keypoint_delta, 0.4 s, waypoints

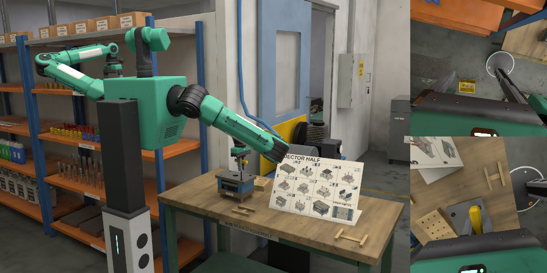R 174 574 1785, 4 100 -4, -72 0 -69, 15. L -536 131 2058, 0 100 0, 82 0 -58, 110. Base. Camera 773, -1 22 98, 100 4 0

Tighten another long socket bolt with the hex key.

R500492500488500494519500509 L500500500500500500500500500 B500500500
